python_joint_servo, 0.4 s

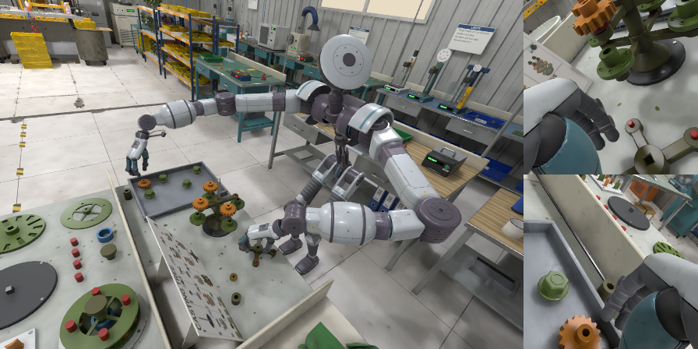R joints 106 42 -83 42 111 -53 -45, 969 -452 857, 0 0 -100, 82 57 1, 34, tips 22 31 153, 34 85 154, 9 86 154. L joints 99 64 -88 109 73 -41 6, 699 242 824, 0 0 -100, -74 67 0, 51, tips 21 -22 153, 34 -93 155, 9 -94 154. Torso joints 423. Base. Camera 1133 719 1643, -53 -63 -57, -81 57 12
right.servo_j([1.847, 0.725, -1.455, 0.731, 1.933, -0.919, -0.785])
right.gripper.move(0.034)
right.move_thumb(0.022, 0.031, 0.153)
right.move_index(0.034, 0.085, 0.154)
right.move_middle(0.009, 0.086, 0.154)
left.servo_j([1.724, 1.113, -1.531, 1.903, 1.273, -0.724, 0.111])
left.gripper.move(0.051)
left.move_thumb(0.021, -0.022, 0.153)
left.move_index(0.034, -0.093, 0.155)
left.move_middle(0.009, -0.094, 0.154)
torso.move(0.423)
base.move(0.000, 0.000, 0.000)

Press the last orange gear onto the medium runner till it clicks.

right.servo_j([1.834, 0.753, -1.482, 0.816, 1.956, -0.846, -0.753])
right.gripper.move(0.030)
right.move_thumb(0.022, 0.034, 0.153)
right.move_index(0.034, 0.083, 0.154)
right.move_middle(0.009, 0.084, 0.154)
left.servo_j([1.725, 1.113, -1.530, 1.904, 1.273, -0.725, 0.112])
left.move_index(0.034, -0.094, 0.154)
left.move_middle(0.009, -0.095, 0.154)
